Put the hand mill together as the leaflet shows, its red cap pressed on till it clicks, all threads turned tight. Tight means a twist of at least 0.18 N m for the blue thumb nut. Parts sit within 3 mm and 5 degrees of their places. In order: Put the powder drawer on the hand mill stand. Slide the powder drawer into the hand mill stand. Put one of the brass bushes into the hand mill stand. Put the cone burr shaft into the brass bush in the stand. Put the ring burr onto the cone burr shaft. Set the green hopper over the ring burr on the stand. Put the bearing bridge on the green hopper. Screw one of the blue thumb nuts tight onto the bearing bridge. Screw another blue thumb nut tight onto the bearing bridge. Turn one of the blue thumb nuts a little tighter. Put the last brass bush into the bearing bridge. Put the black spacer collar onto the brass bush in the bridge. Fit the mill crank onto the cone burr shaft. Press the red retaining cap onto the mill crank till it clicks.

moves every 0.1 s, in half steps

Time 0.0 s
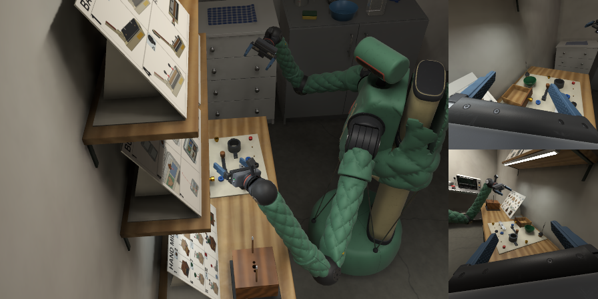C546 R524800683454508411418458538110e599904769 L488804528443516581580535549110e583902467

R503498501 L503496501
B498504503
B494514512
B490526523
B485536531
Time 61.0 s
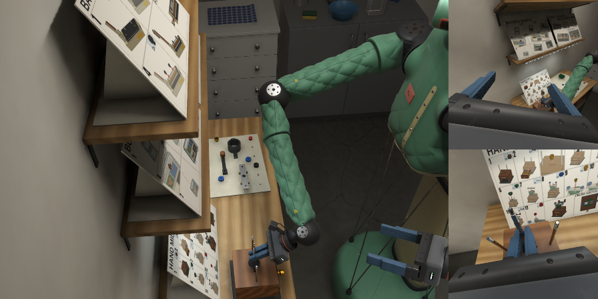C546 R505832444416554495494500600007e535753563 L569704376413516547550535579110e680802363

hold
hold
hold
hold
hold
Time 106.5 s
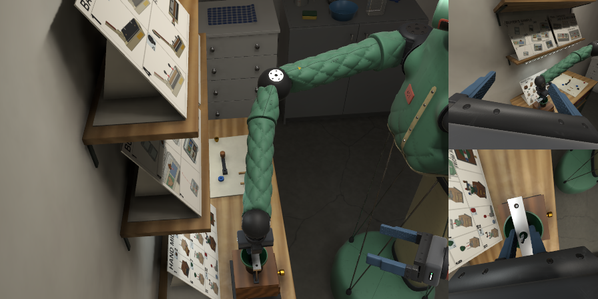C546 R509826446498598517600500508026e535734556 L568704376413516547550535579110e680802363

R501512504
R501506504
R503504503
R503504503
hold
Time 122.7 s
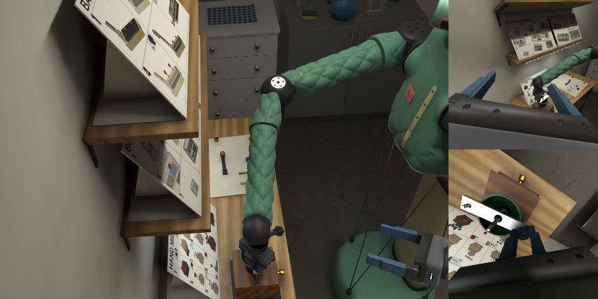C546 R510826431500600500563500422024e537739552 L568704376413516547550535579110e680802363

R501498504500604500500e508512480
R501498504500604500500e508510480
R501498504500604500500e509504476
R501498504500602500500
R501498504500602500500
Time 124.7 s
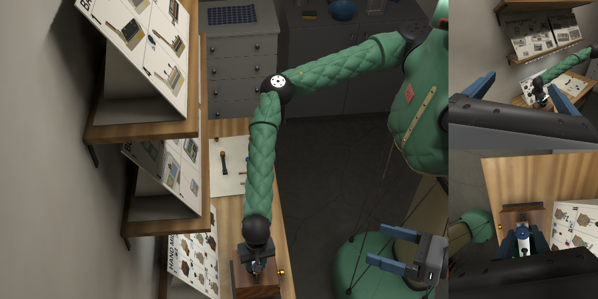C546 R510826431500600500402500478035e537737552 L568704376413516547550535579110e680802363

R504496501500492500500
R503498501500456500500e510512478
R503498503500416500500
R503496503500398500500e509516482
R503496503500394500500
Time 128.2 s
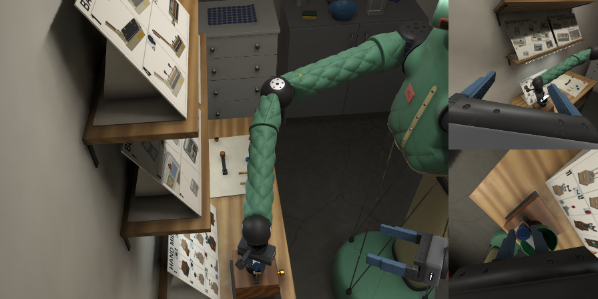C546 R510826430500600500409500541026e537741552 L568704376413516547550535579110e680802364

hold
hold
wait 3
R503496503500546500500
R501496504500590500500e508512480
R501496504500606500500
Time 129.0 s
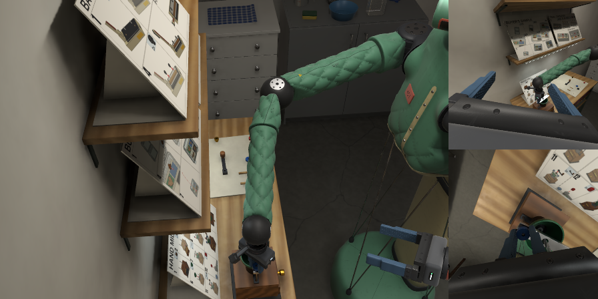C546 R510827430500600500435500576025e537741552 L568704376413516547550535579110e680802363

R501496504500606500500e509508474
R501496504500604500500
R503496503500608500500e509508474
R501496504500606500500
R501496504500608500500e508510480
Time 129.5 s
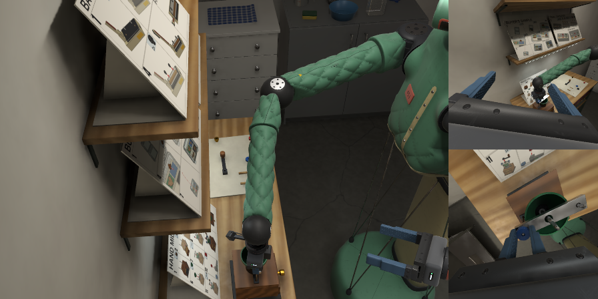C546 R510827430500600500528500596025e537740552 L568704376413516547550535579110e680802363

R501496504500608500500
R501496504500606500500e509508474
R501496504500604500500
R501496504500604500500e509508476
R503496503502608499500
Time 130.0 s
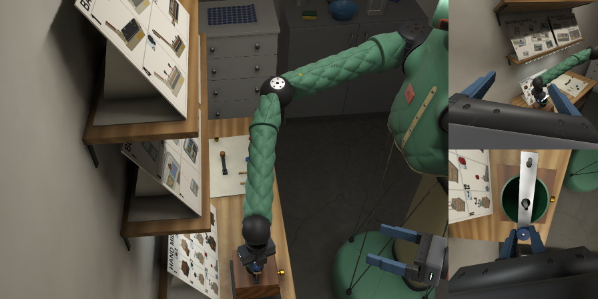C546 R510827431500600500596500527025e537740552 L568704376413516547550535579110e680802363

R503496503502606499500e510508474
R503496503500604500500
R503496503500606500500e508510480
R501496504500608500500
R501496504500608500500e509508474
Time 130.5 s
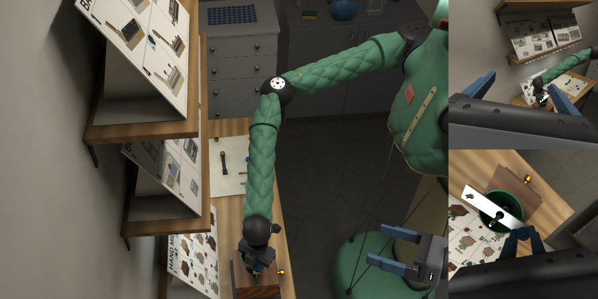C546 R510827431500600500574500433024e537740552 L568704376413516547550535579110e680802363

R501496504500606500500
R501496502500606500500e510508478
R501496504500608500500
R501496504500608500500e508510480
R501496504500606500500
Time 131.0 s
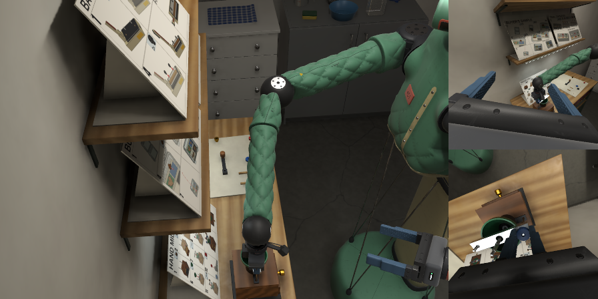C546 R510827430500600500484500401024e537739551 L568704375413516547550535579110e680802363

R501496504500604500500e509506476
R501494504500606500500
R501494504501608502500e509506476
R501494504501608502500
R501494504501600502500e509504476
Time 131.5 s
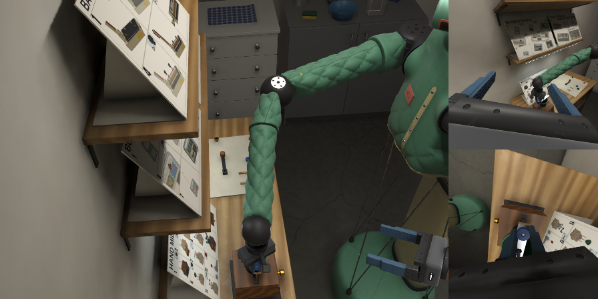C546 R510827430500600500408500460024e537738551 L568704376413516547550535579110e680802363

R501494504501562502500
R502494506501522502500
hold
R502494506500500500500
hold
R502494506500500500511
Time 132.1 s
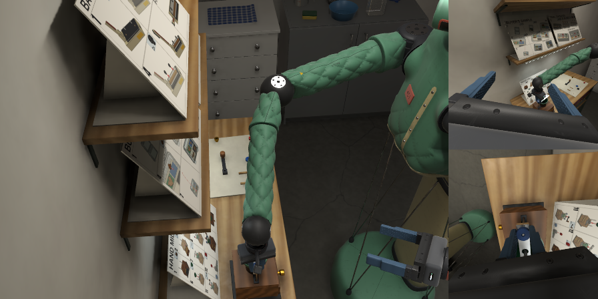C546 R510827430500600500402500478024e537737551 L568704375413516547550535579110e680802363

hold
hold
hold
R503498501501490502500
R504498499501454502500
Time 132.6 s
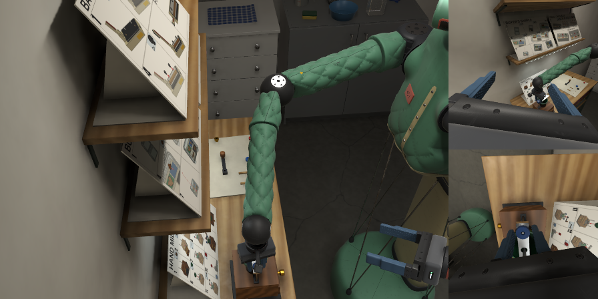C546 R510826431500600500404500471035e537737551 L568704376413516547550535579110e680802363

R504498499500416500500e510516480
R503496501500398500500
R501496504500394500500e508514480
R502498506500392500500
R503496503500394500500e509518482
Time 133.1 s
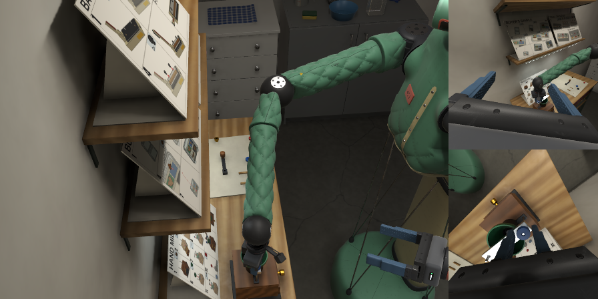C546 R510827431500600500469500405035e537738552 L568704376413516547550535579110e680802363

R503496503500394500500e509514482
R503496503500394500500
R503496503500394500500e508516480
R503498503500392500500
R501496502500392500500e509514476
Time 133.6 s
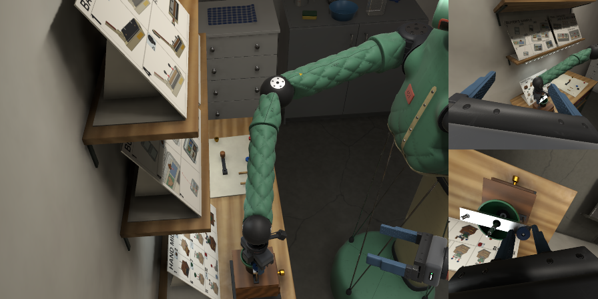C546 R510827431500600500564500423035e537739552 L568704376413516547550535579110e680802363

R501498504500392500500
R503496503500396500500e509512476
R503496503500394500500
R503494501500392500500e510512478
R501498504500394500500
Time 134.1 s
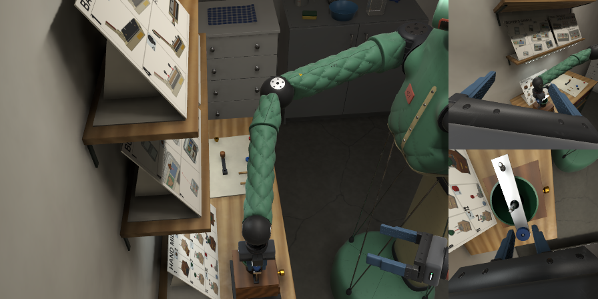C546 R510827431500600500599500513035e537740552 L568704376413516547550535579110e680802363

R501496502500394500500e510512478
R501496502500394500500
R503496501498394501500e508510480
R503496503498392501500
R501494504500392500500e510512478
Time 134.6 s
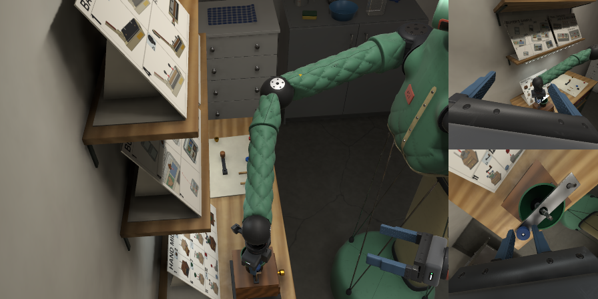C546 R510826431500600500542500591035e537740552 L568704376413516547550535579110e680802363

R503496503500394500500
R503496503498394501500e507512477
R503498503500392500500
R501496502501396502500e510512478
R503496501498394501500
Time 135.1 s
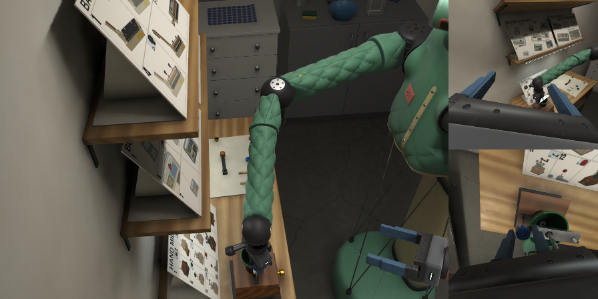C546 R510826430500600500446500584035e537741552 L568704376413516547550535579110e680802363

R503496503498394501500e507510483
R504498505500400500500
R501496504500440500500
R503496501500478500500
hold
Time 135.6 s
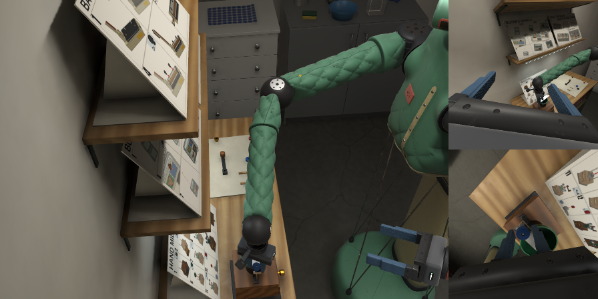C546 R510826430500600500409500540035e537741552 L568704376413516547550535579110e680802363

R503498503500500500465
hold
hold
hold
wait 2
R503496503500546500500e509506476
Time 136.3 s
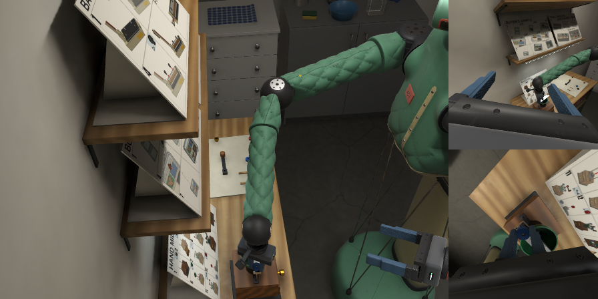C546 R510826430500600500410500544025e537741552 L568704376413516547550535579110e680802363

R503496503500590500500
R503496503500606500500e509510476
R501496504500608500500
R501496504500606500500e508510480
R501496504500608500500
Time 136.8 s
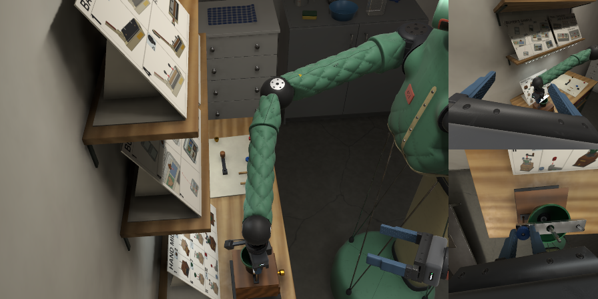C546 R510827430500600500489500599025e537741552 L568704376413516547550535579110e680802363

R501496504500606500500e508508480
R501496504500604500500
R501496504500606500500e509508476
R501496504500606500500
R501496504500606500500e509508476
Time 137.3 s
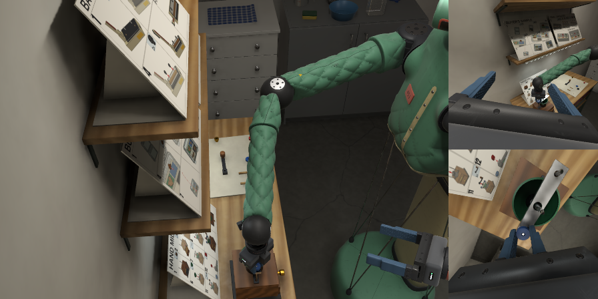C546 R510827430500600500578500562025e537740552 L568704376413516547550535579110e680802363

R501496504500606500500
R501496504502604499500e510508474
R501496504502606499500
R503496503500606500500e508508480
R503496503500606500500
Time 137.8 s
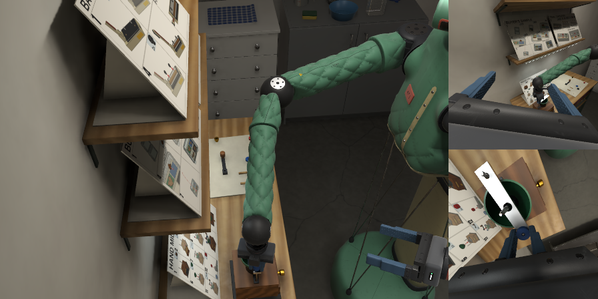C546 R510827430500600500595500469025e537740552 L568704376413516547550535579110e680802363

R501496504500604500500e509510474
R501496504500608500500
R503496503500608500500e509508476
R503496503500606500500
R503496503500608500500e509506474
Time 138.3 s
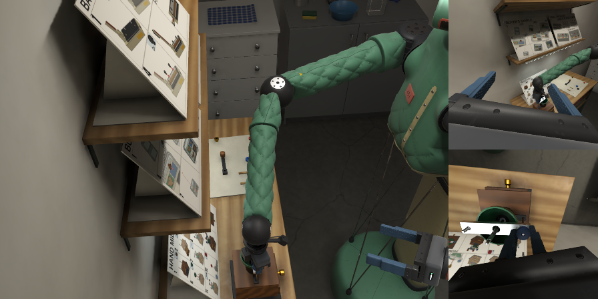C546 R510827430500600500523500403025e537739552 L568704376413516547550535579110e680802363

R503496503500608500500
R503496503500604500500e508508480
R503496503500606500500
R503496503500608500500e509508476
R503494503500606500500
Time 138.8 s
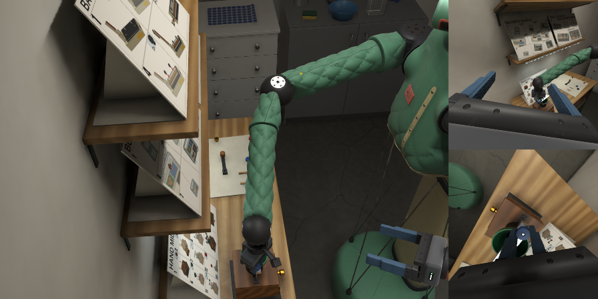C546 R510827430500600500431500428025e537738552 L568704376413516547550535579110e680802363

R503494503500608500500e509506476
R503494503500602500500
R503494503500562500500
hold
hold
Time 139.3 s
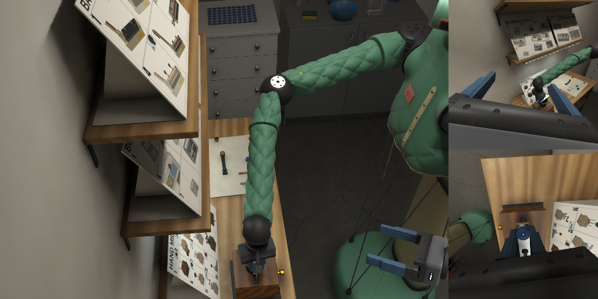C546 R510827430500600500402500478025e537737552 L568704376413516547550535579110e680802363

hold
R503494503500500500510
hold
hold
hold
R501498502500476500500
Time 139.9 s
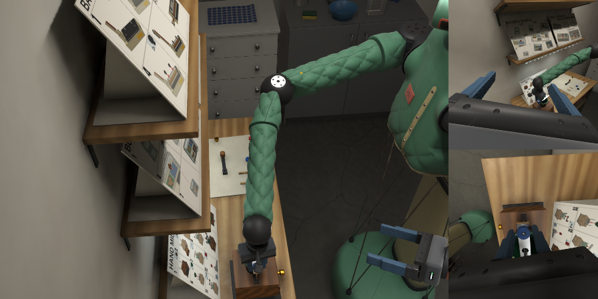C546 R510826431500600500402500478035e537737552 L569704376413516547550535579110e680802363

R501498502500434500500e509512476
R503498503500404500500
R503496503500396500500e508518480
R503496503500394500500
R501496504500394500500e509514476
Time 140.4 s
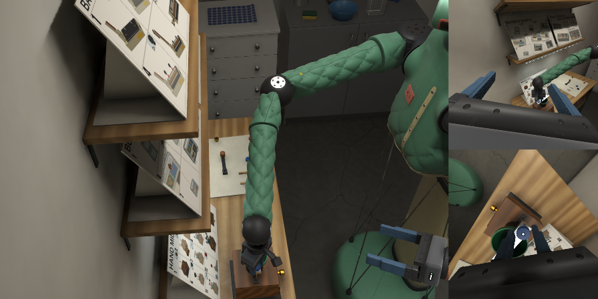C546 R510826430500600500451500413035e537738552 L568704376413516547550535579110e680802363

R501498504500394500500
R503496503500394500500e509512476
R503498503500396500500
R501496502500394500500
R503498503500394500500e509518482
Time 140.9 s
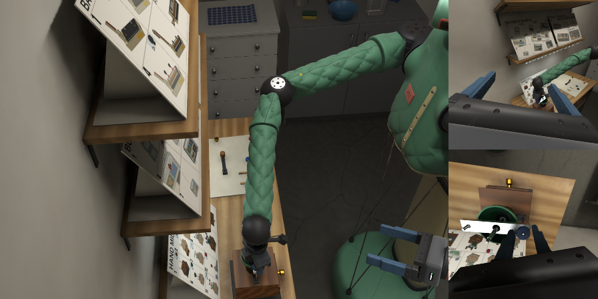C546 R510827431500600500547500412035e537740552 L568704376413516547550535579110e680802363

R503496503500392500500e509508476
R501494504500394500500
R503496503498394501500e508514479
R503498503498394501500
R501494502500394500500e510512478
